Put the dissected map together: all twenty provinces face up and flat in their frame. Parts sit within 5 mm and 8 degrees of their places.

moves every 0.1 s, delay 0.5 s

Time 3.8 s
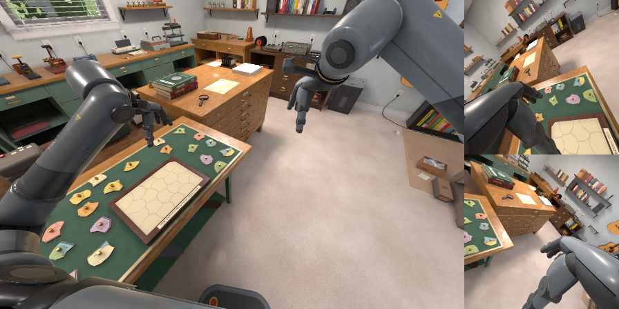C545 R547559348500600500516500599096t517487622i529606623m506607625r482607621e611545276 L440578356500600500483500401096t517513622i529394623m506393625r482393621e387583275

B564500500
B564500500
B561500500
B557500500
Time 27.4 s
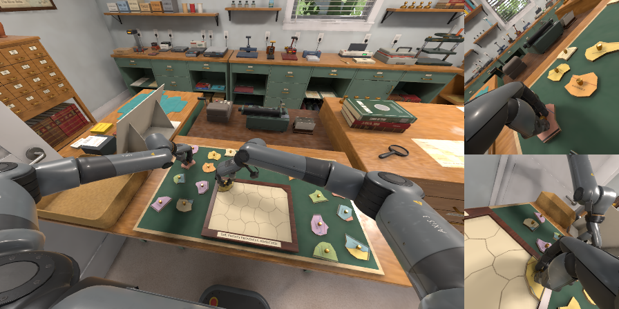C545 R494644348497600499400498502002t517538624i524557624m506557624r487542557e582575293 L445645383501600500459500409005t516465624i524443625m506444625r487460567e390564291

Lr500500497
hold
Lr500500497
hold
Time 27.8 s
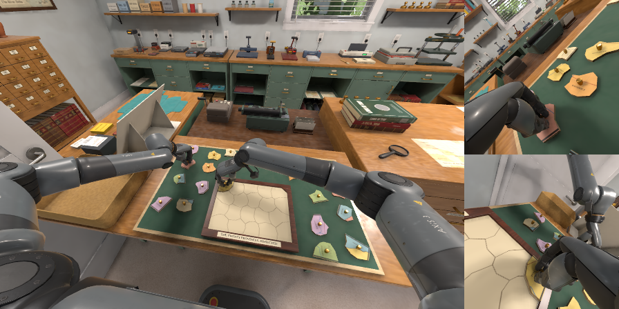C545 R494644348498600499400498502002t517538624i524557624m506557624r487542557e582575293 L445645383501600500459500409002t516463624i524445625m506443625r487460564e390564291

L499501501
Lr500499498
hold
hold
Rt500506498i500498499m500497498 L499497501r500499499
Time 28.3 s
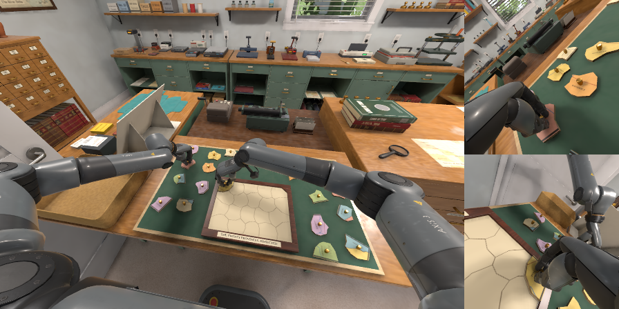C545 R494644348498600499400498502002t517538624i524557624m506557624r487542557e582575293 L445645383501600500459500409002t516463624i524445625m506443625r487460560e390564291

R500502500t500499500i500499500m500499500 L500491501
Ri500501500m500501500 L501486501
Rt500498500i500502500m500502500 L501484500500501500500
Rt500498500i500503500m500503500 L501481499500503500500
R501500500t500497500i500503500m500503500 L504478497499506500500
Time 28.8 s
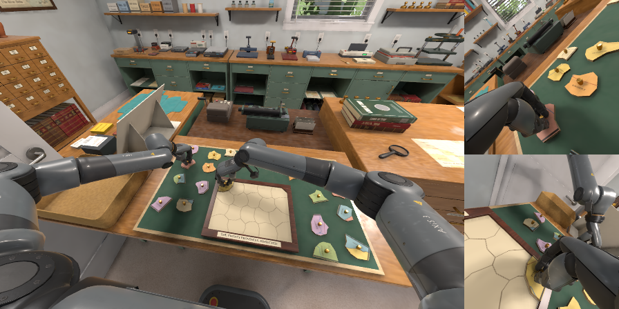C545 R494644348498600499400498502002t517538624i524557624m506557624r487542557e582575293 L445645383501600500459500409002t516463624i524445625m506443625r487459557e390564291

R500493500t500489500i501509500m500508500r500499504 L510479494499513500500
R500485500t500486500i501509500m500508500r500498506 L517484491500522500500
R503478499500498500500t500491500r500498506e506487502 L523490487500531501500
R508476496500496500500t500497500r500499506 L528494483499538501500t502488497m500505498r500499500
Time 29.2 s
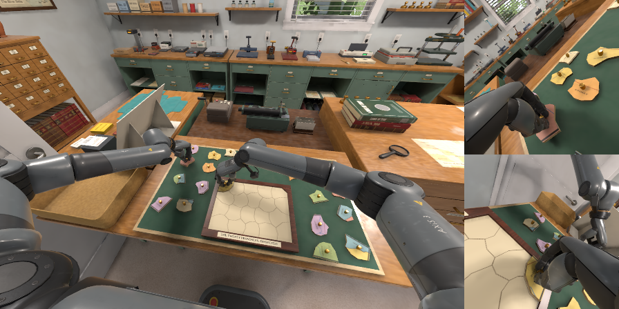C545 R494644348497600500400497502005t517537624i525558624m506559624r487542557e583575292 L445639383501600500458500409002t516463624i524445625m506443625r487458557e389561290

R517480491500492500500r500500504 L533498480499544500500t502487496i499508497m500506497
R526486485500487500500 L535499479499547500500t502486495i499509497
R538492480500481499500 L536500478499548500500
R548496475500477499500r500500501 L536500478499548500500e526515523
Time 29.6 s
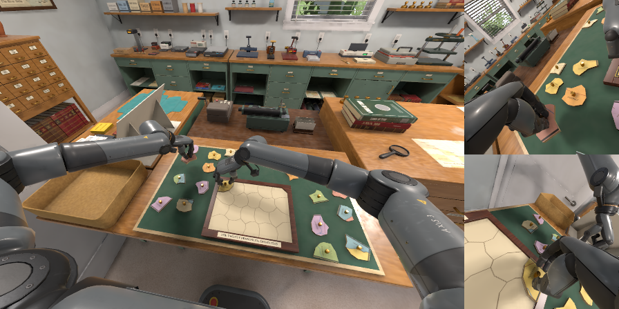C545 R494640348498600499400498501025t517526624i525567624m506567624r487540561e583574292 L450632380501600500437500422002t516463624i524445625m506443625r487458557e388555290

R554499471499474500500 L536501478499548500500e532513526
R557500469499472500500 L536500479499548500500e536512525
R558501469500471499500 L535500478499547500500e540509526
R558501469500471499500e524489481 L535500478500547501500
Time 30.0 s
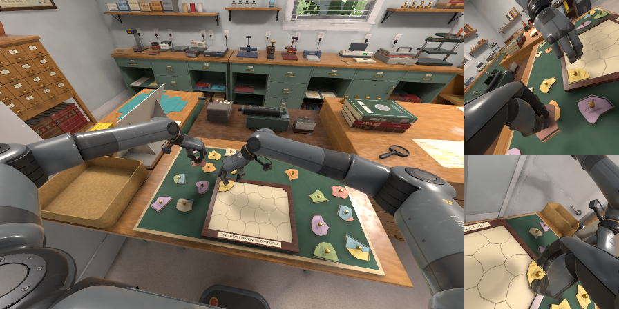C545 R503632343498600500401498486027t517525624i526569624m506568624r487540566e590569291 L464631371500600499403499476001t516462624i524445626m506443625r486457557e393557295

R558501469499471499500 L535500478500547501500
R558500468499471499500 L535500478499547501500
R558501468499472499500 L534502479499547500500
R558501469500472499500 L533504480500545500500
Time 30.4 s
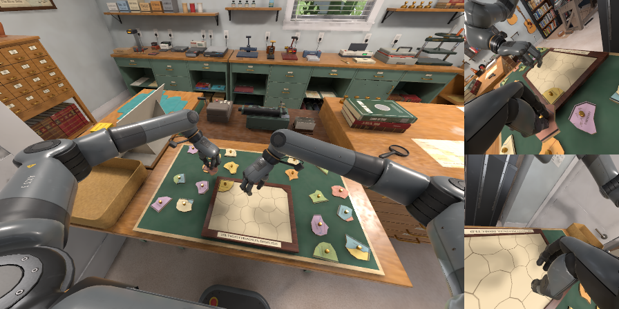C545 R525631331498600500413498450027t517525624i526569624m506568624r487540567e601568283 L479631362500600499410500544001t516462624i524446626m506443625r486457557e406563306

R558501469500471499500e519485474 L528509483501538500500e541502507
R558500469500471499500e518483472 L522512486500530501500
R557501469499472499500e517482470 L514514490500520501500
R557502469499472499500 L509514494500512500500t503488496i499508497
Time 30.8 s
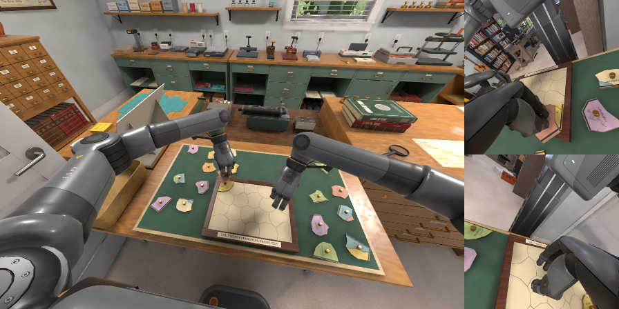C545 R550631317499600499441499419027t517525624i526569624m506568624r487540567e612564273 L493631352499600500460500592001t516462624i524446626m506443625r486457557e425565314

R556503470500472499500 L504510498t503489497i499507498m500505498
R554505470500473499500 L501505499501502500500t503490497
R547510474499477499500
R538514479499481499500 Lt502489497
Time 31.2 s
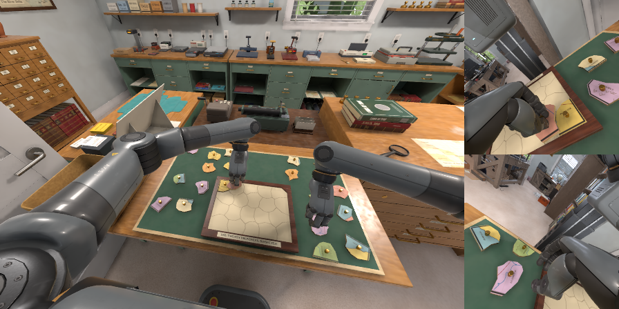C545 R574631304499600500479500402027t517525624i526569624m506568624r487540567e620558262 L504635346499600500512500599001t516462624i524446626m506443625r486457557e443567318

R526517486500486500500
R516517491500491500500
R508512495500496499500
R503506499
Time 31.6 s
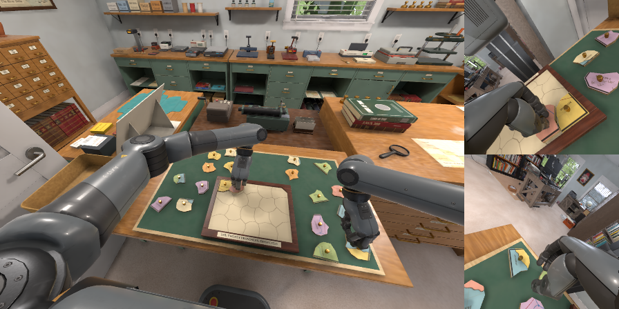C545 R597632291499600499518500402027t517525624i526569624m506568624r487540567e626550247 L506638344499600501519499598002t517463624i524446626m506444625r486457557e447569317

R500502500
hold
hold
hold
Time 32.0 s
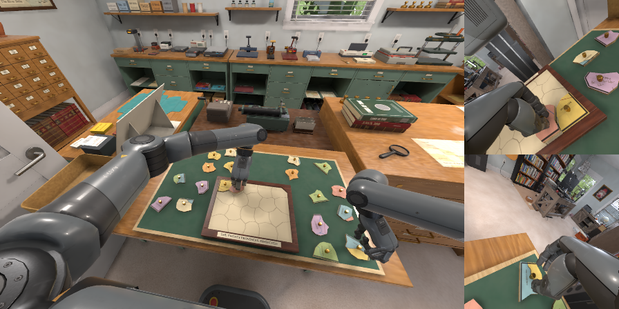C545 R607639286499600498536499407027t517525624i526569624m506568624r487540567e627548239 L506638345499600501519499598002t517463624i524446626m506444625r486457557e447569317

R500500500
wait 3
R499505500t500505500i500496500m500495500 L502499499498499501500
R499510501 L504500498496499502500
R500513501t500505500i500496500m500495500 L503502498t501489497m500504498
R500513501t500504500i500496500m500495500 L502505499
R500509500t500504500i500496500m500495500 L500506499
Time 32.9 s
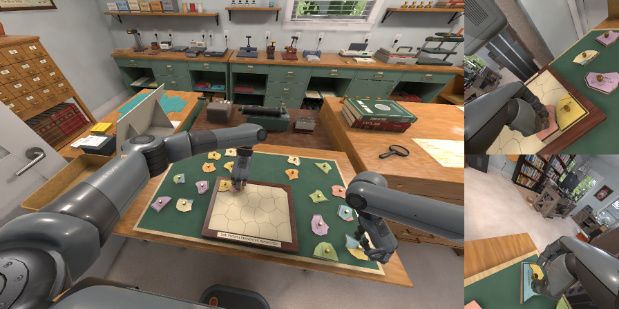C545 R608640286500600499536499407027t517525624i526569624m506568624r487540567e627549240 L506638345499600501519499598002t517463624i524446626m506444625r486457557e447569317

R499504499t500504500i500496500m500495500 L499506500
Rt500504500i500496500m500495500 L498504502
R500502500499500500500t500505500i500496500m500501500 L498503503
Rt500505500i500496500m500502500 L498502503
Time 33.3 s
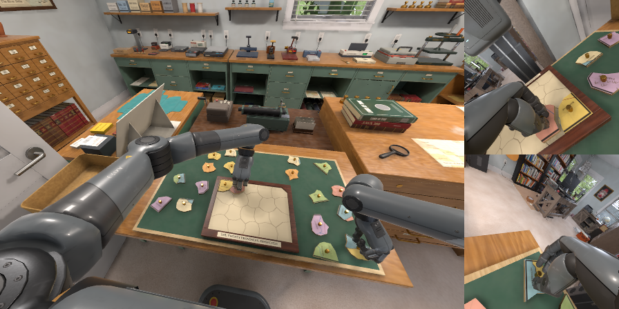C545 R607644286500600499536499407017t517530624i525565624m506563624r487540567e627551241 L507639344497600498518503598002t516463624i524446626m506443625r486457557e450569317

Rt500506500i500495500 L499501502
R500502499t500507500i500501500 L500501502
Rt501505499i500498499m500499499 L500502501
Rt501506498i500496499m500497499r500500499
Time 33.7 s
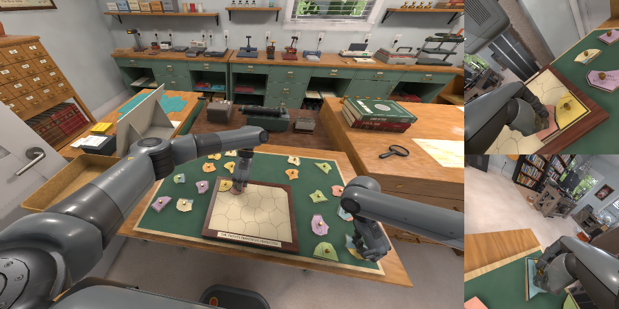C545 R608646286500600499536499407009t517534624i525560624m506558625r487540567e627553241 L507641344497600498518503598002t516463624i524446626m506443625r486457557e451570317

Rt501509496i499493498m500495498r500500497
R500502499t502512496i499493498m500494498 Lt501489496i499508497m500506497
Rt502512496r500500497 Lt502488496
R500500499i499494498m500495498r500500497 Lt501490497i500506498m500505498
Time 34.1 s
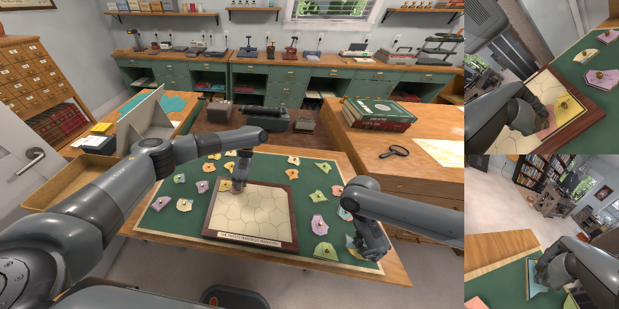C545 R608646286500600499536499407005t516538625i525559625m506560625r487540567e627553242 L506642345497600498518503598001t516462624i524446626m506443625r486457557e452571317

R500491499r500500497 L500501500t501497499i500502499m500502499
R499480500r500500497 Lt500501500i500499500m500499500
R496472501500502500500 L500501499499500500500t500502500i500499500m500499500
R492470501500506500500r500501497 Lt500502500i500498500m500498500
R481475503500513500500 Lt500503500i500497500m500498500
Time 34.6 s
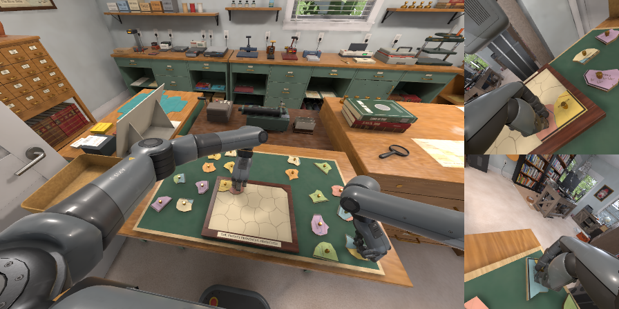C545 R608646286500600498536499407002t516539624i524556625m506558624r487540563e627553242 L506642345497600498518503598001t516462624i524446626m506443625r486457557e452571317

R469482506500520500500 L501500500t500505500i501491500m500494500r500501502
R456490508500528500500r500501498e497504517 L500494501t501511500i501486500m500490500r500501505
R445494510500535501500 L499488501t501514499i501489499m500490500r500502506
R438497511500540501500 L494483500t501508500i501495499m500495500r500502506
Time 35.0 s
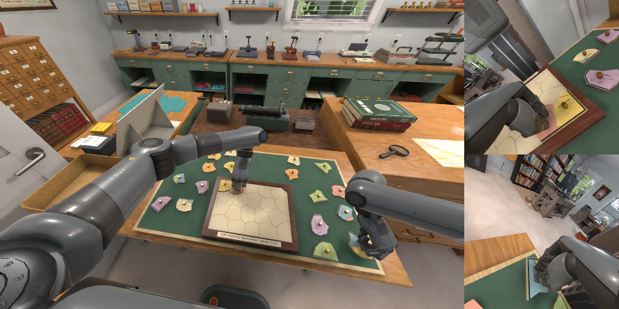C545 R606637286500600499534499406002t516539624i524556625m506558624r487540560e627549240 L506642345497600497518503598005t516464624i524444626m506441625r486457557e452571317

R434499511500543501500 L488481497t500502500m500499500r500501505
R433500511500544501500e496508514 L477483495t500498500m500501500e469488502
R432500511500544501500e496506511 L465488492501499499500r500500502e459483502
R432500511500544501500e497508509 L451493489e449482497
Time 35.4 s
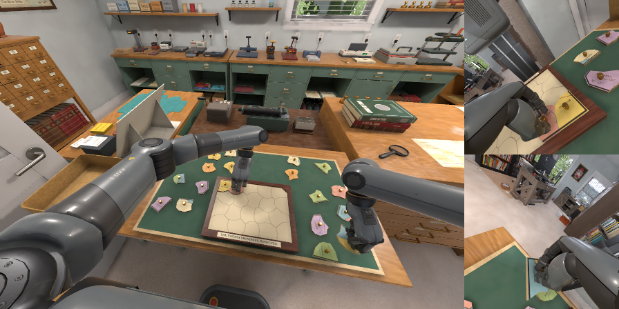C545 R591631289500600499501499400002t516539624i524556625m506558624r487542557e627549243 L506641345497600497518504598021t516472624i525433626m506433625r487458560e452571317

R433499511500543501500e497509508 L441496487e443486489
R433500511501544501500e496510510 L436499485500500499500e440489481
R434500511501544501500 L435500485e444490477
R438500510501540501500 L438500485500499500500e451488475
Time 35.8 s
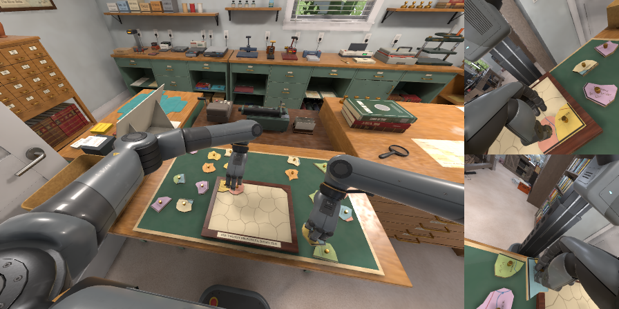C545 R564630294500600500442500419002t516539624i524556625m506558624r487542556e625553250 L499634344497600498518503598028t517476624i526431625m506431625r487460566e443567318

R443499509501536502500 L443500487500499500500e458487474
R444501509501535502500e482540518 L445501488
R443503508501536501500 L445503488500500500500
R444506509501536501500 L445505487
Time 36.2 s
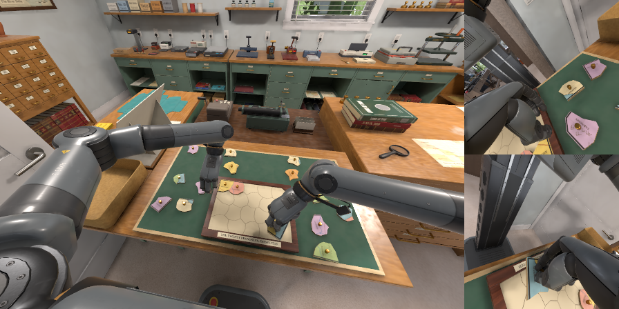C545 R536630299501600500405501469002t516539624i524556625m506558624r487542556e623556255 L474632338499600499518501598028t517475624i526431625m506431625r487460566e419560314

R450510509502532502500 L450509488500499499500
R460515507502526501500 L460512491
R473518504501517500500 L474514494500500500500
R485517502501510500500 L485512497
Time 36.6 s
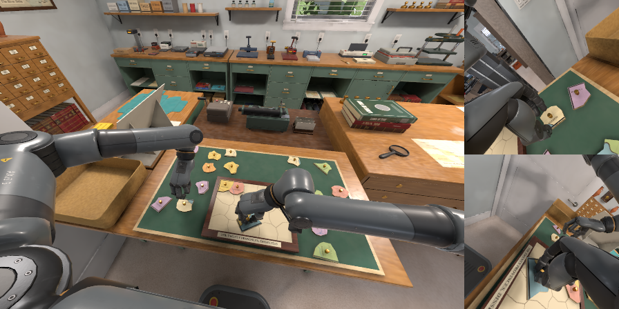C545 R512631303501600499403502522002t516539624i524556625m506558624r487542556e617566264 L450632333499600500517500599028t517475624i526431625m506431625r487460566e400554302

R494513501501505501500 L494508499
R499506501 L500504500
hold
hold
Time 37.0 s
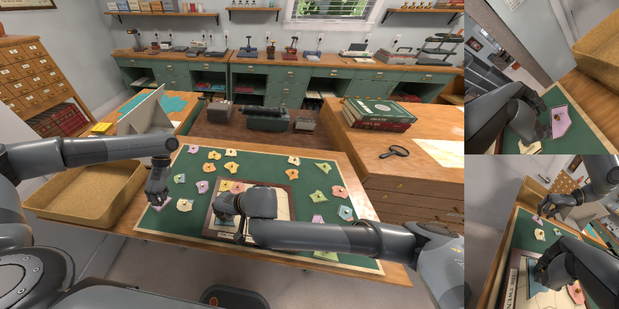C545 R493636307500600499421501561002t516539624i524556625m506558624r487542556e602590270 L431637329501600500516500599028t517475624i526431625m506431625r487460566e390551291

hold
R499503499500499500500 L499505500t500496500i500505500m500505500
R498506499500498500500 L499510501501500501500t500495500m500506500
R498506499 L499513501i499506500m500506500
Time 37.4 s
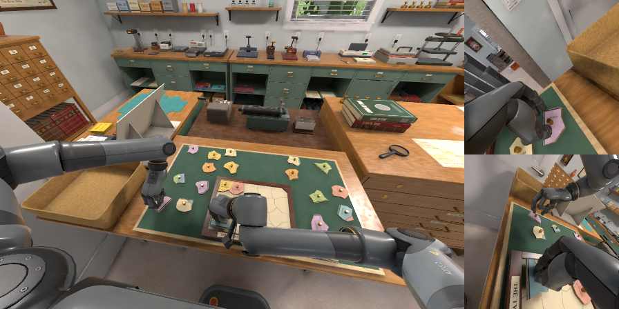C545 R490640307500600500425500566002t516539624i524556625m506558624r487542556e596596269 L428640328501600500516500599028t517475624i526431625m506431625r487460566e388552290

R499505499 L500513500t500496500i499506500m500506500e504504505
R498504498 L500510500t500496500i499506500m500506500
R497502497 L500505500t500496500i499506500m500506500
R497501498t501511496m500494498r500501500 L500504500t500496500i499507499m500506499
R497502499 Lt500496500i499507499m500506499
